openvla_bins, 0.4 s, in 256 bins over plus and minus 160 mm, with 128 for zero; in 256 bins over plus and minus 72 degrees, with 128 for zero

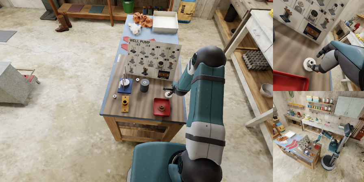R 264 4 1031, -14 50 85, 37 -77 52, 20, tips 15 22 124, 16 71 126, 6 43 74. Base. Head 6 56. Camera 925, 0 -56 -83

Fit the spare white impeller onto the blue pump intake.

125 138 146 129 128 131 53 128 128 128 128 128 128 128 128 128 128 128 128 128 128
